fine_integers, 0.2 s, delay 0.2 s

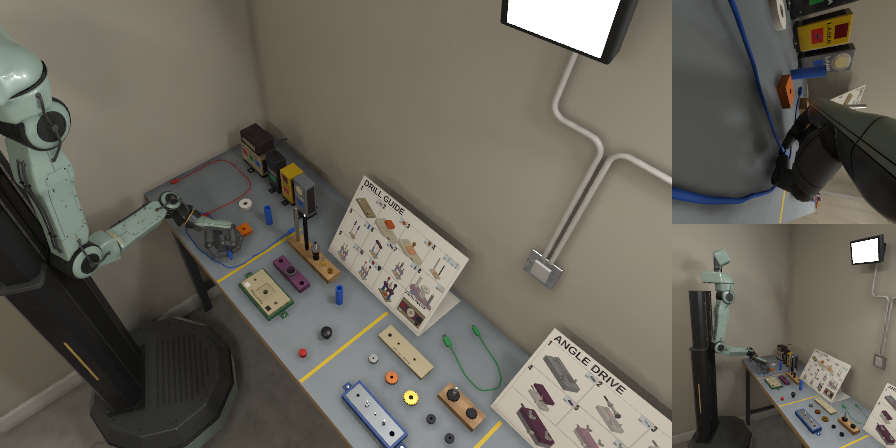R 400 65 5, 19 -67 -72, 98 21 5, 5, tips 22 39 128, 24 71 131, 8 54 75, -14 52 67. Base. Camera 510 -985 1379, 15 62 -77, 97 -23 0
39964,6507,465,15607,18945,-5670,504,2244,3866,12793,2408,7111,13054,809,5449,7489,-1359,5208,6710,0,0,0

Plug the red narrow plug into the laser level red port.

39954,6506,475,15698,18882,-5706,2169,2270,2580,12976,2297,7992,13065,809,5238,8774,-1353,4803,7805,1,0,0
